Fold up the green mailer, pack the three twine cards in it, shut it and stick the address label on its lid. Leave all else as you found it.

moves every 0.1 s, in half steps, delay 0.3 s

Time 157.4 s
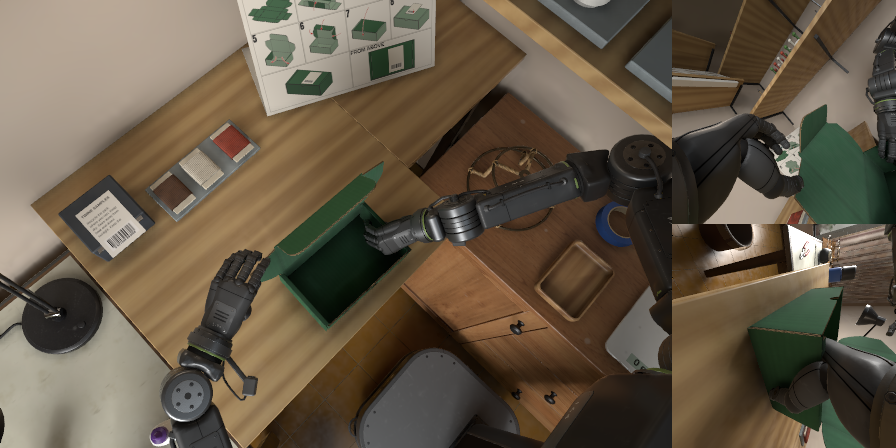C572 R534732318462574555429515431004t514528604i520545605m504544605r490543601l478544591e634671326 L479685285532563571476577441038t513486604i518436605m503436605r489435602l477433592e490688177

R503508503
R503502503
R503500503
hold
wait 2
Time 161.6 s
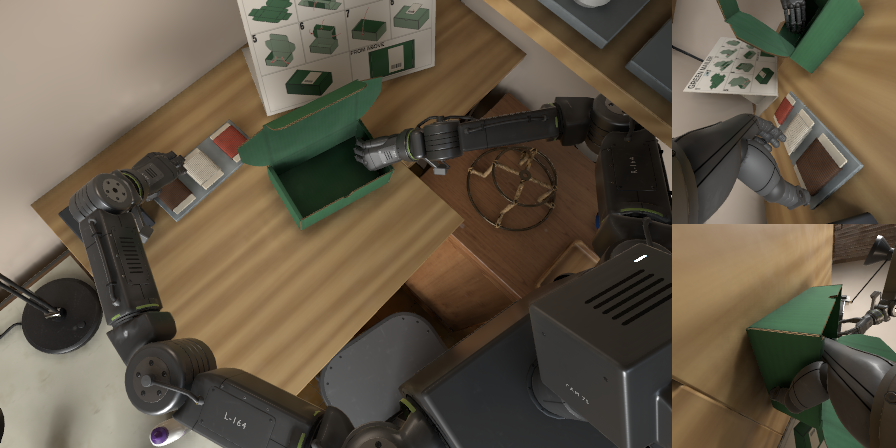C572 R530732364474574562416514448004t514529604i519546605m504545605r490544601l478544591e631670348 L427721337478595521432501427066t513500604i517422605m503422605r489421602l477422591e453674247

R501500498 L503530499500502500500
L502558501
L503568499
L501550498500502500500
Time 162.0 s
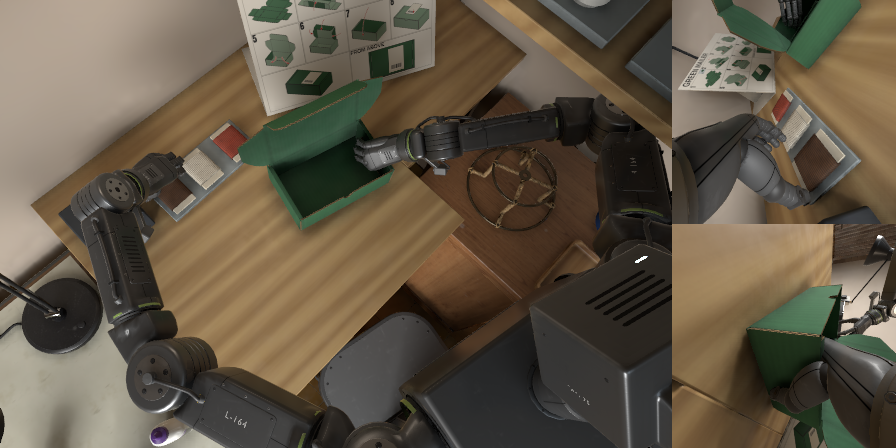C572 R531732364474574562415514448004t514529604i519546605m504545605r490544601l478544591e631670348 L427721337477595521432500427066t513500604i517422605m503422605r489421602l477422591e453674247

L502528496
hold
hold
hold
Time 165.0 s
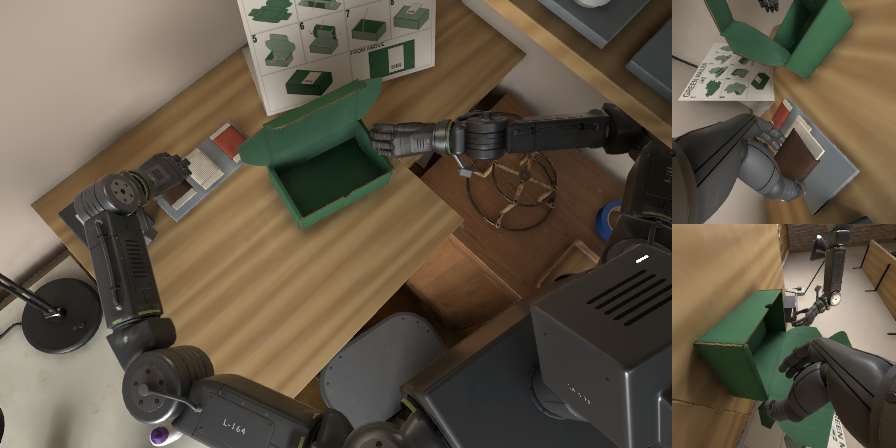C572 R539709361460573556409478464040t513513605i517565605m503566605r489566602l477568592e651667340 L435715333478595523427499431051t513492605i517428605m503427605r489433602l477432592e450673237

R535484532431538530500 L641486462499516497500
R532484530431538530500 L643492483499516497500
R527486530431538530500 L643496510499516497500
R525488531431536530500 L640498533499514497500e514510570
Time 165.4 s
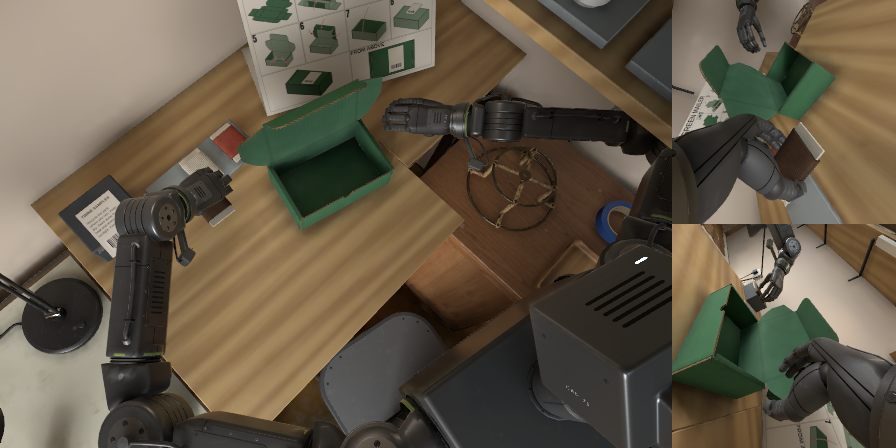C572 R544705365456584532411454499040t512513605i517566605m503566605r489566602l477568592e657665336 L457710323480595525421499438051t513492605i517428605m503427605r489433602l477432592e448672226

R519488532431536530500 L635500553499512497500
R516490535431538530500 L632500563
R511490539432538528500 L630500571501506498500
R507492539432538528500 L623506572
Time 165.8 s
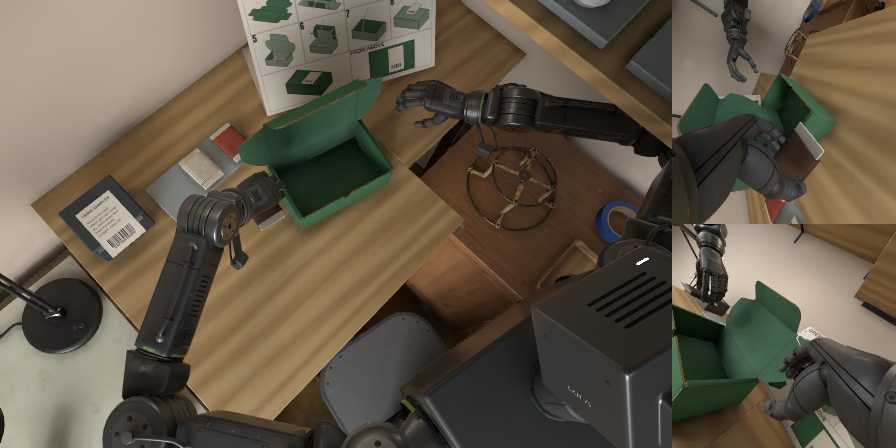C572 R549703370445583507425447540040t512513605i517566605m503566605r489566602l477568592e660665334 L482710326483595526416500445051t513492605i517428605m503428605r489433602l477432592e450674235

R500492540433536531500 L603528566
R493494539433538531500 L577556555
R483494538433538531500 L540592541
R473494536432538528500 L510614528
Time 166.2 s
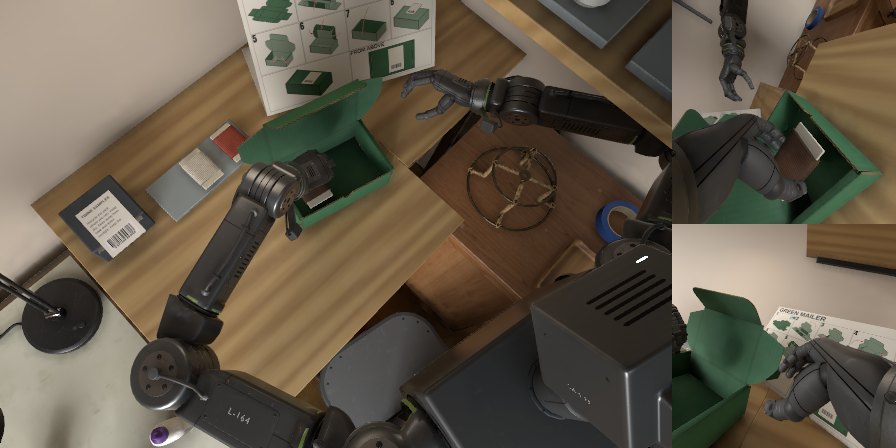C572 R550701375433573490443458571040t512513605i517566605m503566605r489566602l477568592e660666333 L501710337484595526415500448051t513492605i517428605m503428605r489433602l477432592e455677249

R458494539431538530500 L494604512
R450496540434536527500e445554519 L493576501
R462498530454526519500 L495540497t499485498m501504500
hold
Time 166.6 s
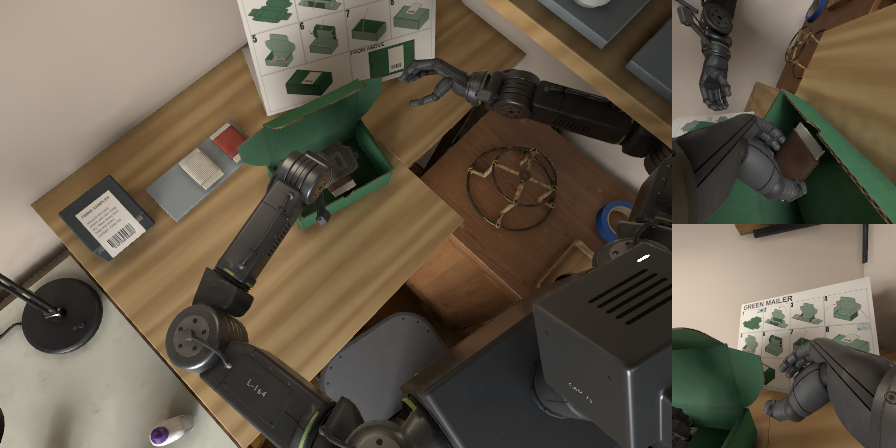C572 R546699383416550479470489595040t512513605i517566605m503566605r489566602l477568592e655675335 L511726346484595526415500448051t513492605i517428605m503428605r489433602l477432592e464686258

hold
hold
hold
L499500497
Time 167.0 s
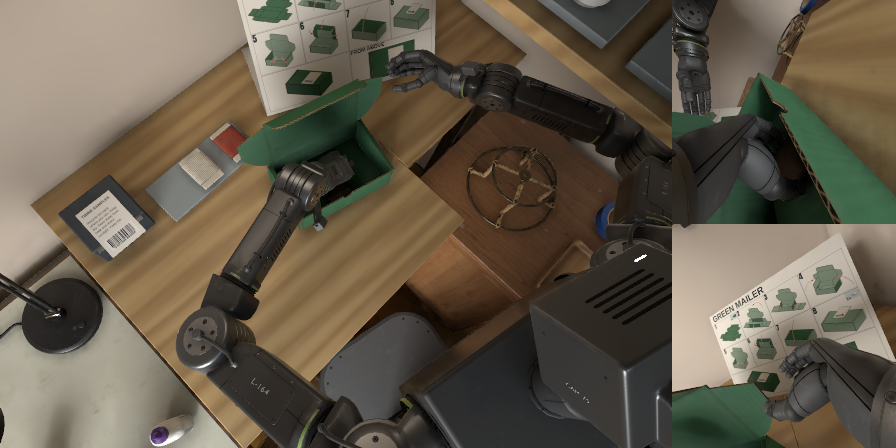C572 R540699388409536480484512598040t512513605i517566605m503566605r489566602l477568592e650679337 L510733346484595526415500448051t513492604i517428605m503427605r489432603l477432592e465688257

R499498497500500500500
L498500495
L496500494
hold
L498500495
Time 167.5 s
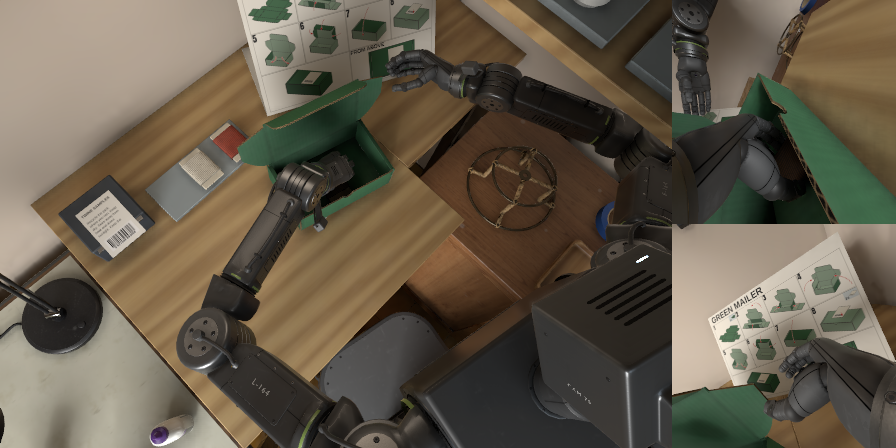C572 R540699388408535481484512598040t512513605i517566605m503566605r489566602l477568592e650679337 L510733346484595527415500448051t512492604i517428605m504427605r489432603l477432592e465688257

hold
hold
Lt500490499i501506500m500503500r500502499
Lt500497500i500502500m500501500r500501500
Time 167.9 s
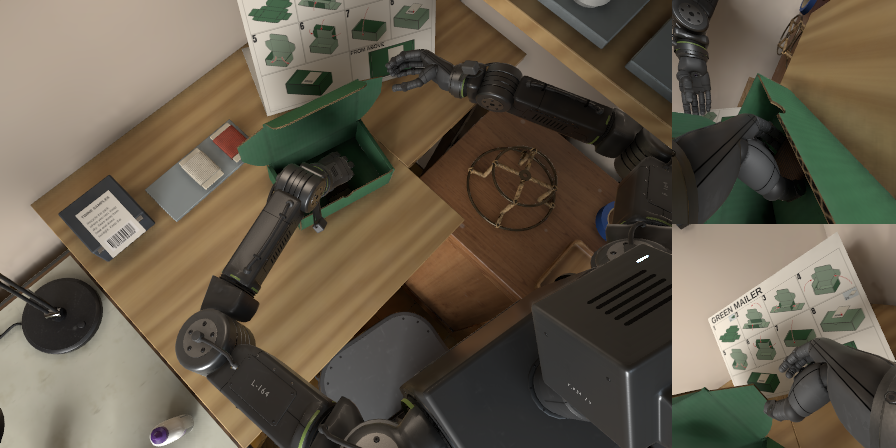C572 R540699388408535481484512598040t512513605i517566605m503566605r489566602l477568592e650679337 L510733346484595527415501448052t512492604i517427605m503427605r489432602l477432592e465688257

Lt500501500i500499500m500499500r500499500l500499500
Lt500501500i500498500m500498500r500498500l500498500
L499500497t500502500i500498500m500498500r500497500l500497500
Lt500502500i500497500m500497500r500497500l500497500
Lt500507500i500493500m500494500r500492500l500493499
Lt500507500i501491500r500490500l500490498
Li501492500m500497500l500492498
Li502495500
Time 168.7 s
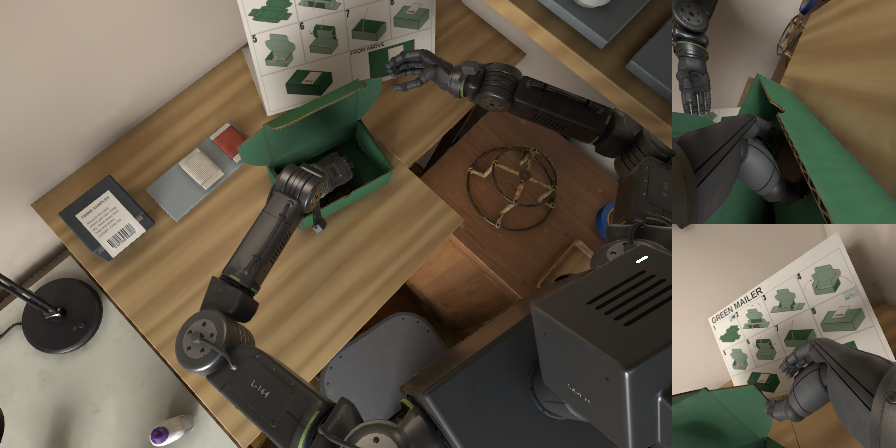C572 R540699388408535481484512598040t512513605i517566605m503566605r489566602l477568592e650679337 L510733346484595527415500448060t512496604i516424605m503423605r489428603l477427591e465688256

hold
Li501501500
L502488496i500502500e495488504
L505442491i500503500
L506396483i500503500
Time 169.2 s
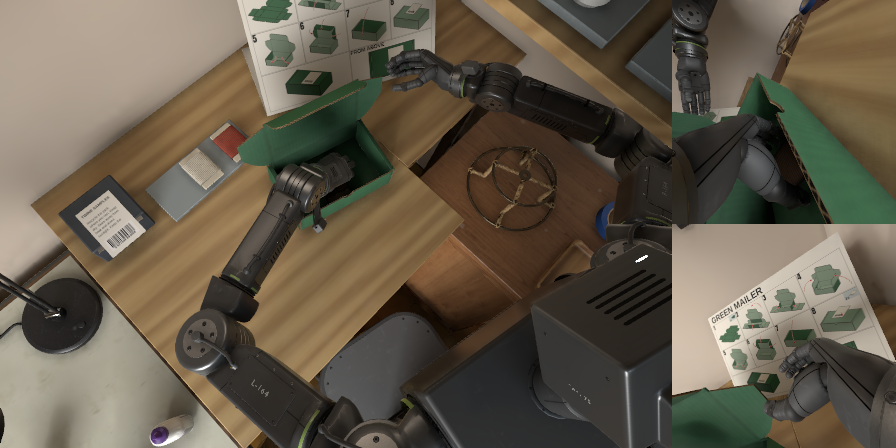C572 R540699388408535481484512598040t512513605i517566605m503566605r489566602l477568592e650679337 L510733346484595527415500448071t512501604i518415605m503420605r489420602l477419590e465688257

L494372472
L473384461
L433420443i499501500
R497498496 L400458428
